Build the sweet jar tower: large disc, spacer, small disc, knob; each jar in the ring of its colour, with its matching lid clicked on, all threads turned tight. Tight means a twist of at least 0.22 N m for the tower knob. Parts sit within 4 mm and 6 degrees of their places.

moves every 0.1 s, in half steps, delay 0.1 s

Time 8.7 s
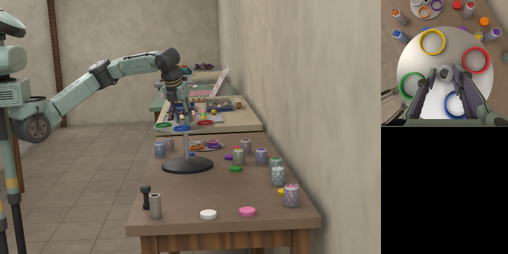C511 R490582699519593532586500449037e409539737

R500498554500568502500e458550567
R502502554500560502500
R502508552500548500500
R500514538502528500500
R498518516502510500500
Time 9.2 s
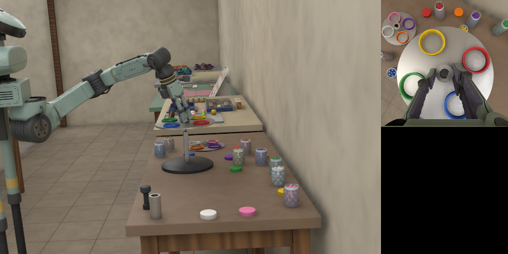C511 R490582713533593516546500411037e398550753

R500514502
R500504500500500500500
hold
hold
hold
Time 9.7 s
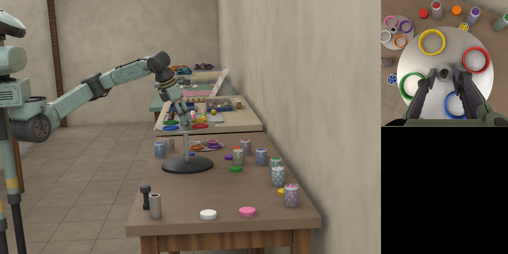C511 R490586716534593515541500409037e397552755

R498508496500506498500
R498520496500510498500
R498530498500508500500
R500534498
R500544498e497518508
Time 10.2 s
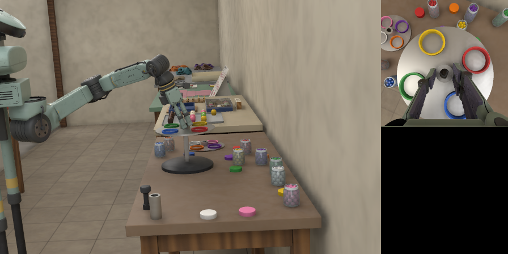C511 R490590715535593514537500407037e396555757

R498554500e495524511
R498560500e495526511
R498562500e497526508
R498560500
R498560500
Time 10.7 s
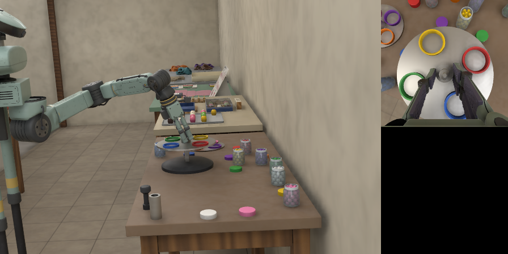C511 R490605715535593514537500407037e396562759

R498560500
R498560498
R500542498
R500520500
R500504500
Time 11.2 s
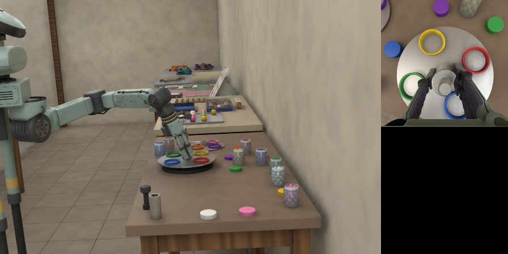C511 R490620715535593514537500407037e396570760

R498502500
hold
R498500500
R498502500498500500515
hold
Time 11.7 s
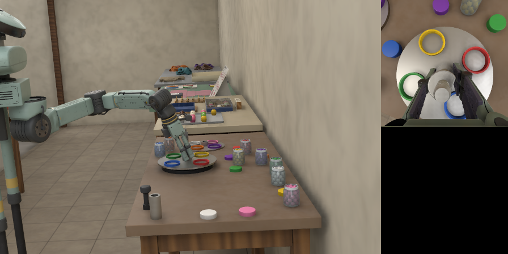C511 R490621715535593514536501407037e396570760

hold
hold
hold
hold
R500496500
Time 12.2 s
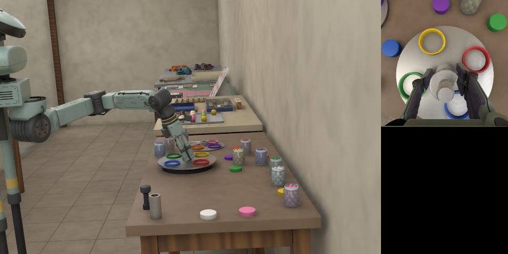C511 R489621715534593514536500407052e396571760

R500480500e496484500
R500456500e500472496
R500424500e499462494
R502400500e501452490
R502388500e500444486
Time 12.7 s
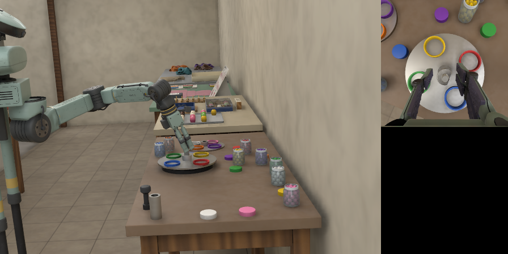C511 R489610715535593513536500407052e396566760

R500384498e502440482
R498390486e507446477
R496400468e513448472
R491430437500496502500e526458465
R485466409498492504500e537466457
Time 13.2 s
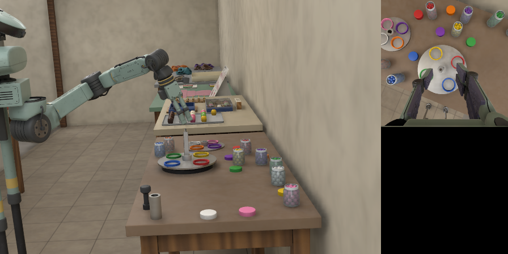C511 R489581711534593513537500407052e397551754

R483498391497488506500e547476450
R483516389497484508500e550484448
R483524387495484509500e556490441
R483524387495484509500e553492439
R481524389495484509500e551496436
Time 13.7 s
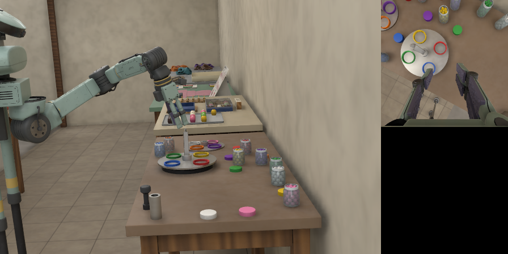C511 R485582682527595514548500412052e409545741

R481524385493484509500e552498429
R483524385493484509500e550502428
R483522387493484509500e546504426
R483524389493484509500e542506425
R483524387493484507500e539508421
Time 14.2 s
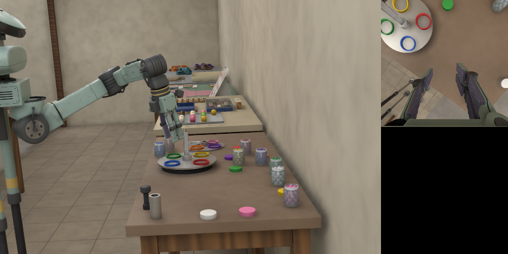C511 R480588652517598513561500420052e422545723

R483524387493484507500e537512419
R481524389493486507500e531514420
R483524389491486507500e527516418
R483522387491484507500e522516415
R483522387491484507500e518518415
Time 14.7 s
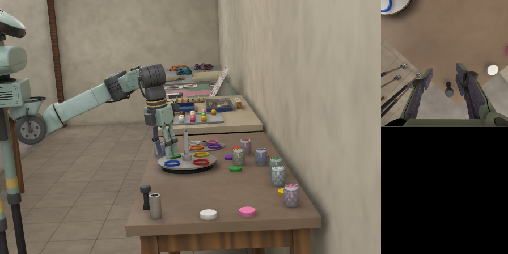C511 R475595622508599508571500430052e432548701

R483524387493484505500e514520412
R483526387491484505500e510522412
R483526389491484505500e504522413
R484530397493488505500e498520418
R486534415494490503500e498524432
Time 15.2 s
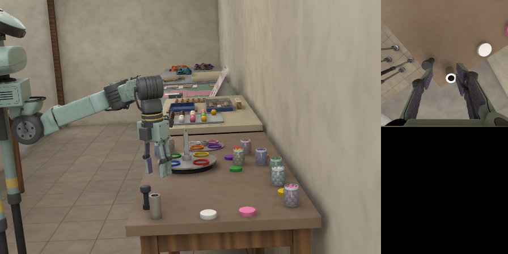C511 R471601593501600502581500441052e435553676

R492530449
R498524482
R502512498
hold
R500500500
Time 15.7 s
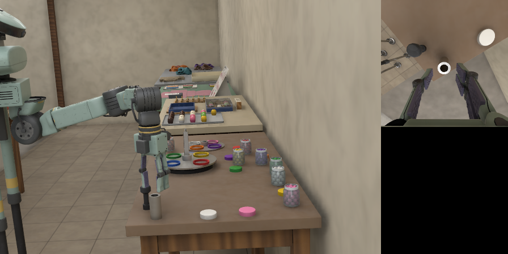C511 R469607584500600500583500444052e435558666

hold
hold
hold
R500524502500500500495
R500546504
R500554502
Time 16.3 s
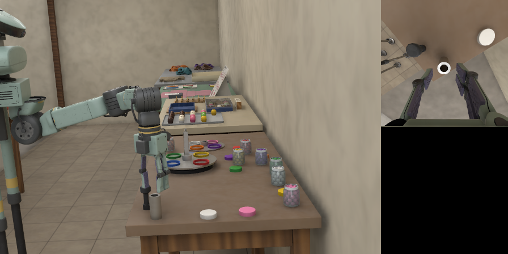C511 R469609584501600500583500444050e435558667

R500542500e503514508
R500524500
R500506502
hold
hold
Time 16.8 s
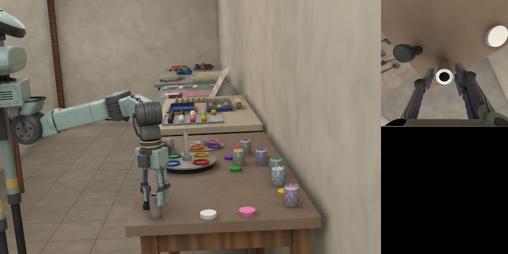C511 R469618584501600500583500444047e436562668

R500500498500500500460
R500500500500500500460
R500500500500500500460
R500500500500500500460
R500500500500500500465
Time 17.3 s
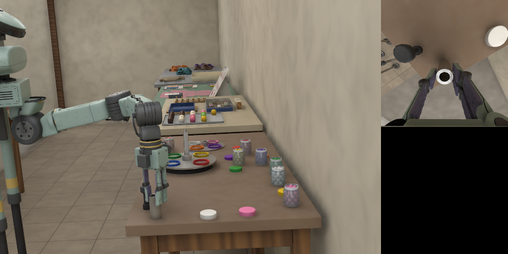C511 R469618584501600500583500444033e436562668

R500500500
R500498500
R500482504
R502464514
R507450543
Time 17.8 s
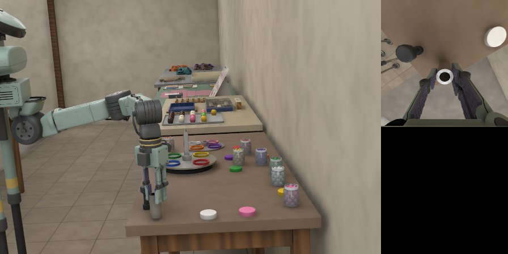C511 R469616585501600500583499444033e436562668

R513448573e500472566
R517452597e498470587
R516462603e496478589
R518466605e492482589
R519468607e488484586
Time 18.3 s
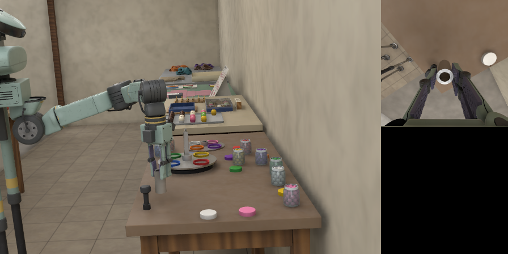C511 R473604606501600500583499444033e436555686

R519468607e483486582
R517470607e479488581
R519468609e477488577
R518470605e472488574
R516470603500500502500e472490568
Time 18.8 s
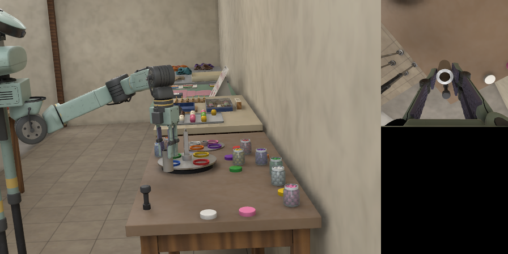C511 R477595635501600500583499444033e431552709

R516470605e471492564
R519468607e469492560
R519468607e468492554
R519468607e468492550
R516468605e469492546
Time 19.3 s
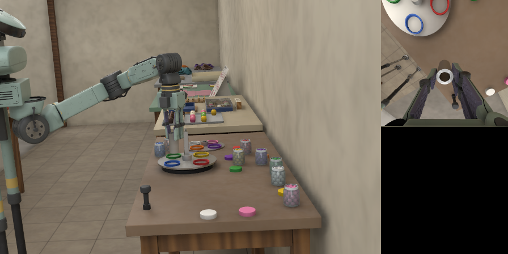C511 R482587662500600499583499444033e423549725

R518468605e469494542
R518470605e472494536
R519470607e471494532
R516470605e475492525
R516470605e478492521
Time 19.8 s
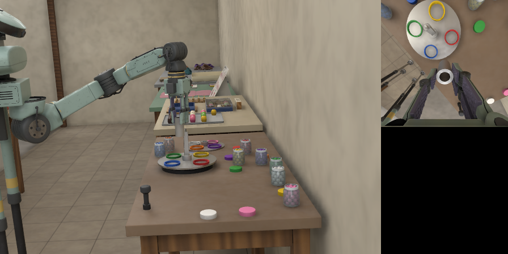C511 R486579690500600499583499444033e415548736

R518472605e482492516
R517482593e486494514
R513494577
R507506545
R502516516
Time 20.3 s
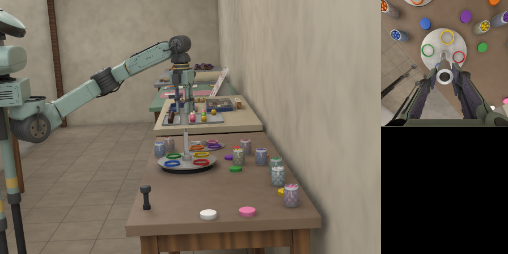C511 R490575714500600499583500444033e411547741

hold
hold
R500500500
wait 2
R500514500
R500528502
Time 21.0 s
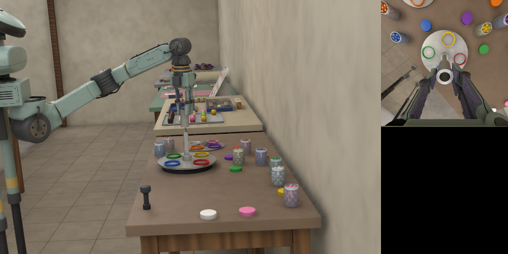C511 R490577715500600500583500444033e410548742

R500534502
R500536500
R500546498e495518513
R500558500e496522515
R500564500e496530517
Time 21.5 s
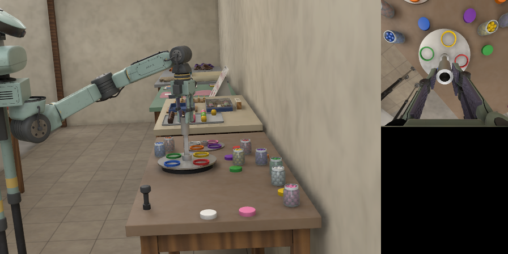C511 R491586715500600500583500444033e410553745

R500564500e496534517
R500566500e498534514
R500560500e497530512
R500544498
R500524498
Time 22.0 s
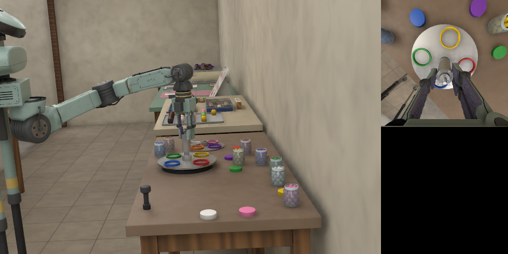C511 R491603716500600500583500444033e409561749

R500510498
hold
hold
R500504500500500500530
hold
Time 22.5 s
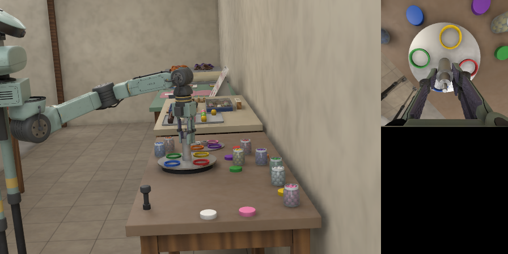C511 R491606716500600500583500444033e408562749

hold
hold
hold
hold
R500500500
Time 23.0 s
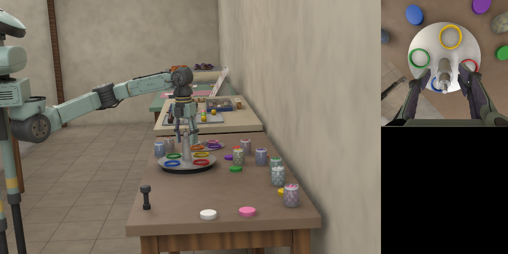C511 R491607715500600500583500444063e408563749

hold
R500490500
R500474500
R500446500
R500418500e506456481
R499406506e505446477
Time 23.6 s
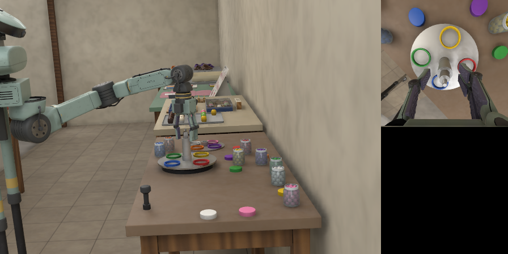C511 R491601716501600500583499444063e409560748

R500406514e501450478
R502436532500494500500
R502478552500486500500
R502524568500476502500
R503556576500468500500e483524528
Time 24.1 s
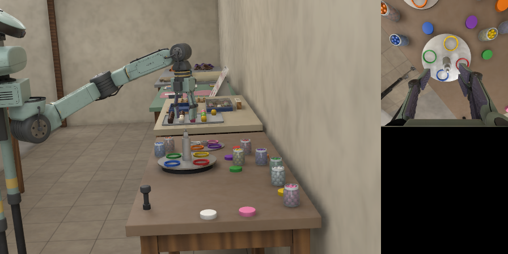C511 R491582722501600500585499448063e408551745

R503572578500462500500e479530531
R503580578500460500500e479538531
R503582574500460500500e485540526
R502582570500460500500e485540524
R502584570502462500500e488540520
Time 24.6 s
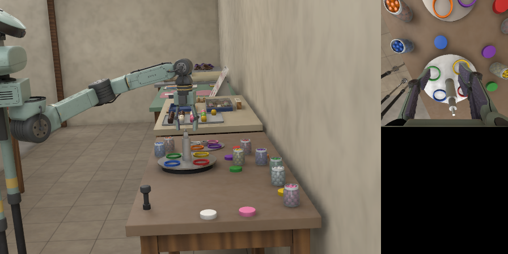C511 R492600742500600499598500478063e404559752

R503582562502472500500e490542515
R502574550500482500500e493534511
R502558530500492498500e493530511
R501534512e495518507
R500514502
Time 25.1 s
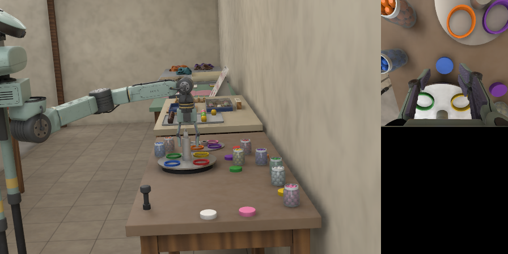C511 R492620756500600499600500501063e402569756

hold
hold
hold
hold
R500516498
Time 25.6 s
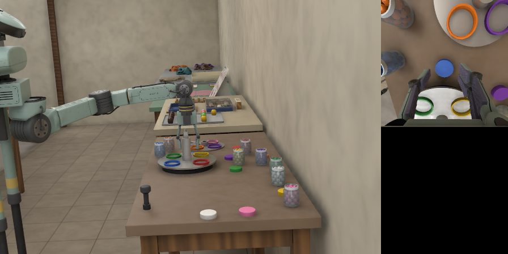C511 R492622756501600500600499501063e402570756

R500532498
R500538498
R500530500
R500516500
hold
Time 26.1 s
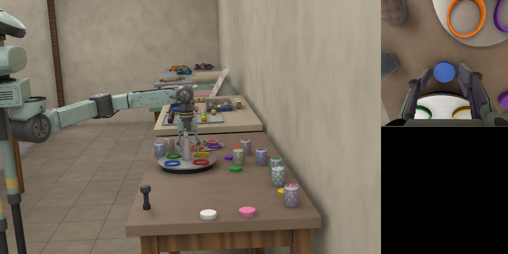C511 R492629756500600500600500501063e402574757

hold
R500500500
R500500500500500500460
R500500500500500500460
R500500500500500500460
R500500500500500500460
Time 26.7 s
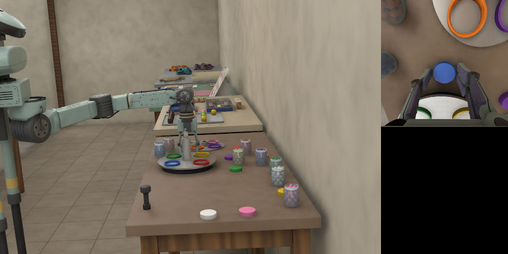C511 R492629756501600500600499501053e401574757

R500500500500500500460
R500500500500500500490
R500496500500500500490
R500480500500500500490
R498460500
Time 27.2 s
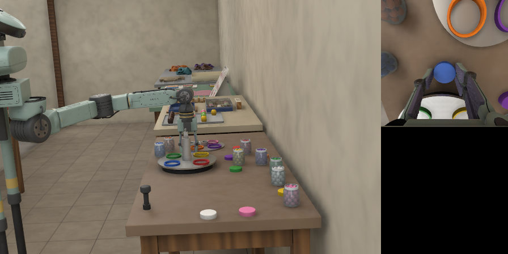C511 R492629756501600500600499501048e401574757

R490430501e498458498
R476408505500500502500
R451408510
R425426513
R403450517e411476545
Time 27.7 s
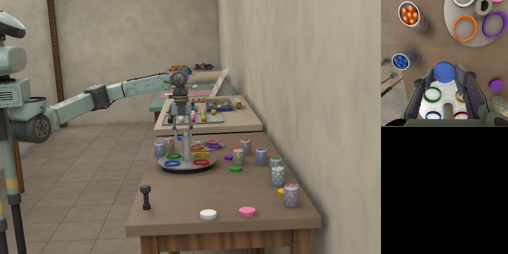C511 R485609757500600500600500501048e397565758

R396470520e402482544
R401490518e408494537
R419504516e425504527
R451514508
R482518502
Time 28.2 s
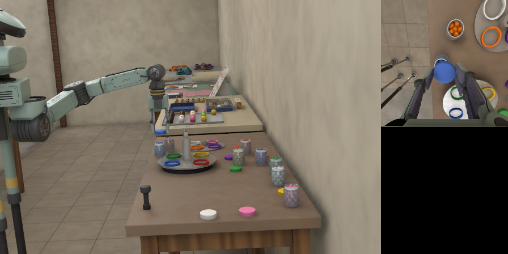C511 R461604762500600500600500501048e374561768

R498516500
hold
R500500500
hold
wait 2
R502518498
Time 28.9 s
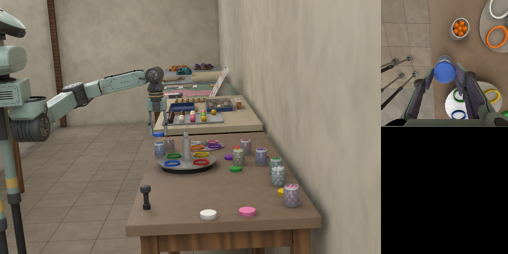C511 R460606762500600500600500501048e372563769

R501538494
R502546496
R500544498e496520504
R500536500e496512502
R500530500
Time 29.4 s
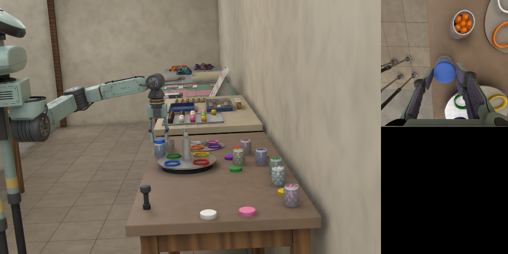C511 R460615761500600500600500501048e372567770

R500522500
R500518500
R500502500
R500482500
R500464500
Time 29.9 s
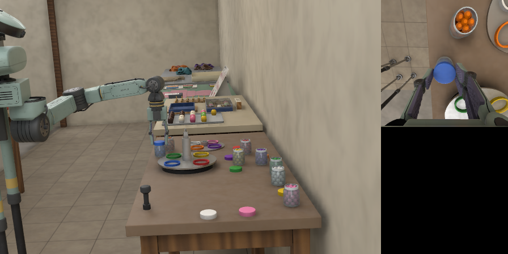C511 R460616761500600500600500501048e371568770

R498456500
R500470500
hold
hold
hold
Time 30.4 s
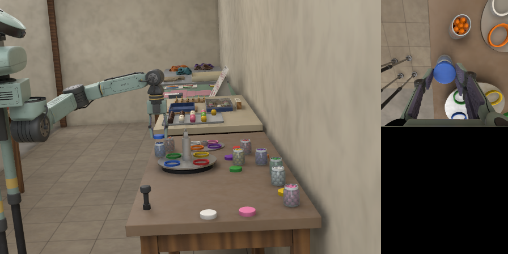C511 R460609761500600500600500501048e372565770

hold
R500514500e496498500
R498528500
R498532500
R500528500
R500520500
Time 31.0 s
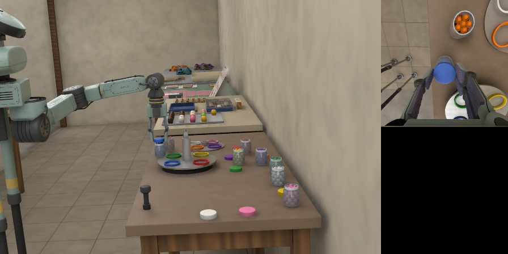C511 R460614761500600500600500501048e371566770

R500510500
R500504500
hold
hold
R500502500500500500510
hold
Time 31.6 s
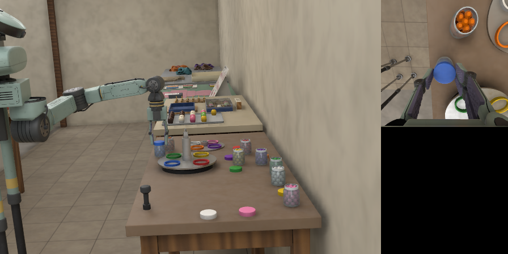C511 R460616761500600500600500501048e371568770

hold
hold
hold
hold
R500490500
R500474500
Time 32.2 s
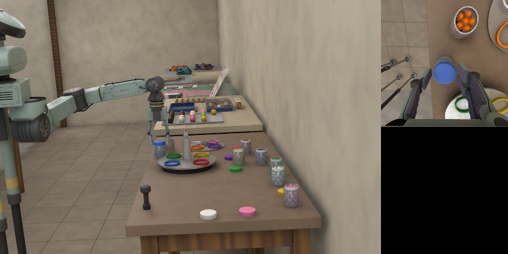C511 R460617761500600500600500501058e371568770

R500472500
hold
hold
hold
R500500500500500500473
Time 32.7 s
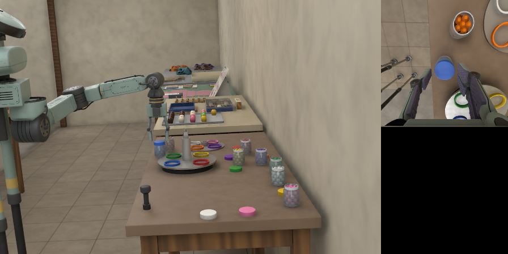C511 R460613761500600500600500501058e371566770

hold
hold
hold
hold
hold
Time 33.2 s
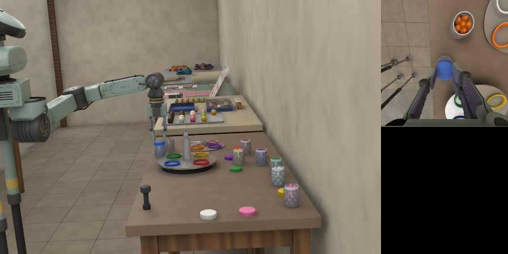C511 R460612761500600500600500501031e371566770

R500502500
R502508500
R502514502
R500518500
R500524500
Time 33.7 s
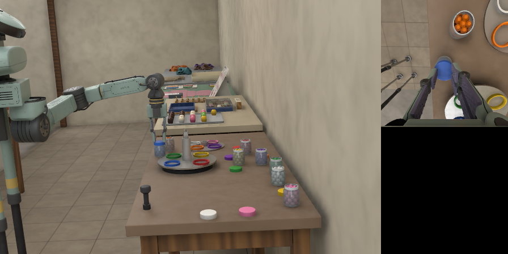C511 R460613761500600500600500501031e372567770

R500530500
R500534502e498508502
hold
R500522502
R500502502
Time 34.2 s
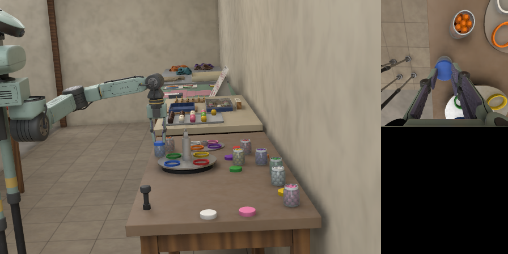C511 R460614761500600500600500501031e371567770

R500492500
R500492500
hold
hold
hold
R500500500500500500529
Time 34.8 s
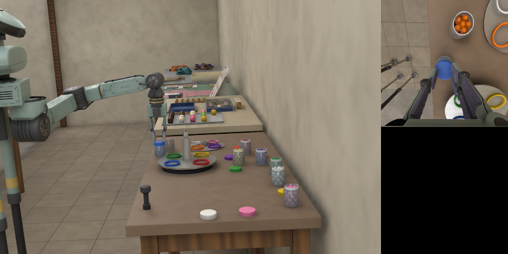C511 R460613761500600500600500501031e372566770

hold
hold
hold
hold
hold
